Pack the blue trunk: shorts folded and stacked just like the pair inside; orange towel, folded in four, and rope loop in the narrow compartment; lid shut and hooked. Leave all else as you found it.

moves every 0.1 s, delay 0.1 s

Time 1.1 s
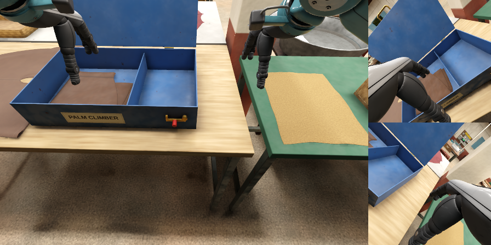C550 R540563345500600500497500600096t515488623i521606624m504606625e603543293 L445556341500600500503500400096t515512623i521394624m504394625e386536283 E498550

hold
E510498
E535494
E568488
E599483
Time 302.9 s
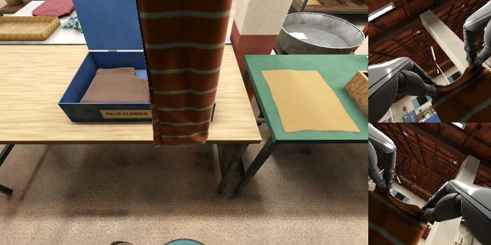C552 R514501331472546585497412547000t515543625i522550626m505551625e583543305 L485501331529546584496588453000t517460626i522447627m504452626e415542306 E500552

L500500501
hold
hold
hold
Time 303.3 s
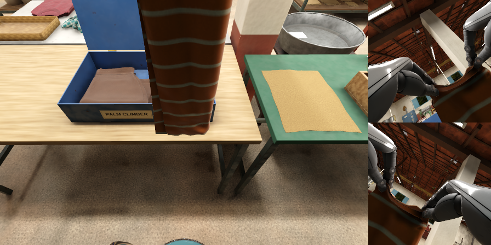C552 R514501331472546584497412547000t515543625i522550626m505551625e583543304 L485501331529546584496588453000t517460626i522447627m504452626e415542306 E500552

hold
hold
hold
hold
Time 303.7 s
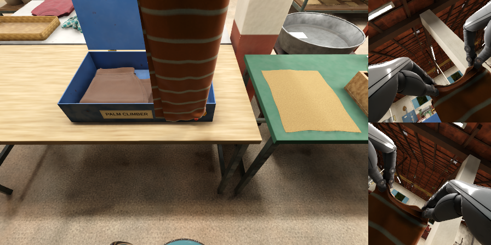C552 R514501331472546584497412547000t515543625i522550626m505551625e583543304 L485501331529546584496588453000t517460626i522447627m504452626e415542305 E500552

hold
hold
hold
hold
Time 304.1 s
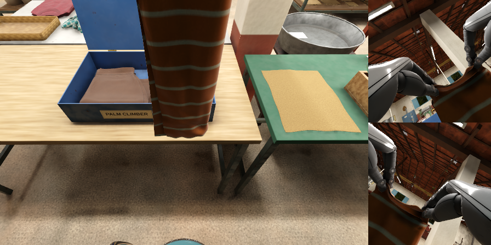C552 R514501331472546584497412547000t515543625i522550626m505551625e583543304 L485501331529546584496588453000t517460626i522447627m504452626e415542305 E500552

hold
hold
hold
hold
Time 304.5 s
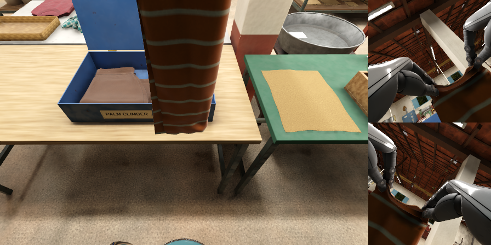C552 R514501331472546584497412547000t515543625i522550626m505551625e583543304 L485501331529546584496588453000t517460626i522447627m504452626e415542305 E500552

hold
hold
hold
hold
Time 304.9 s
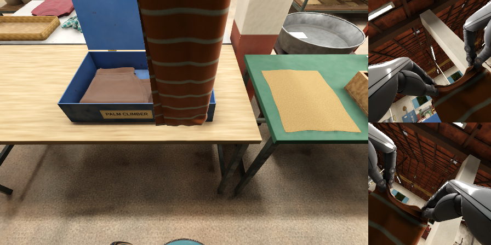C552 R514501331472546584497412547000t515543625i522550626m505551625e583543304 L485501331529546584496588453000t517460626i522447627m504452626e415542305 E500552

hold
hold
hold
hold
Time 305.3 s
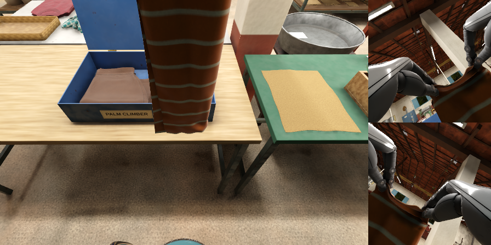C552 R514501331472546584497412547000t515543625i522550626m505551625e583543304 L485501331529546584496588453000t517460626i522447627m504452626e415542305 E500552

hold
hold
hold
hold
